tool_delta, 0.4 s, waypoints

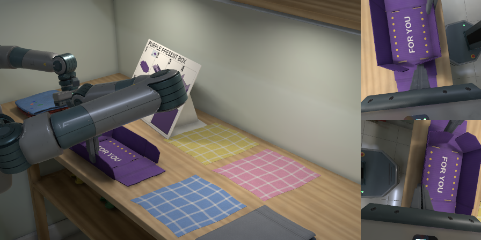R -319 914 1750, -3 96 28, 78 -16 61, 2. L -391 907 1938, 18 96 -22, -79 0 -62, 0. Base. Camera 1754, -1 41 91, 100 3 0

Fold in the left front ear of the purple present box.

R500500500500501500499 L526454456500500500519
